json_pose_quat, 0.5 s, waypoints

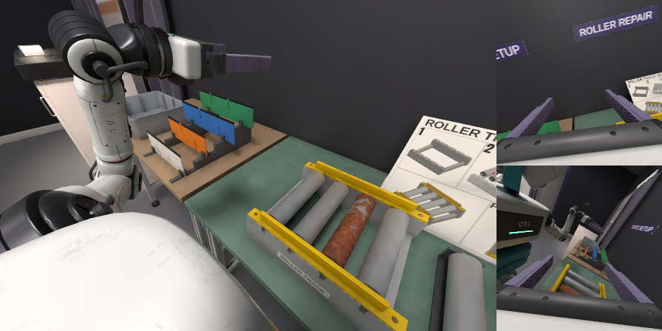R 391 -89 1153, -16 97 -19, 91 22 34, 128. L 420 406 1221, 99 4 -10, 3 -100 -9, 128. Base. Head 48 37. Camera 129 64 1270, 54 59 -61, 74 -67 0
{"right": {"position": [0.391, -0.089, 1.153], "rotation": [0.407, -0.387, -0.666, -0.491], "gripper": 0.128}, "left": {"position": [0.420, 0.406, 1.221], "rotation": [0.045, -0.743, 0.017, -0.668], "gripper": 0.128}, "base": [0.000, 0.000, 0.000], "head": [0.832, 0.650]}

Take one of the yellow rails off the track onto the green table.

{"right": {"position": [0.391, -0.087, 1.154], "rotation": [0.406, -0.387, -0.667, -0.491]}, "left": {"position": [0.418, 0.407, 1.221]}, "base": [0.009, 0.000, -0.034]}
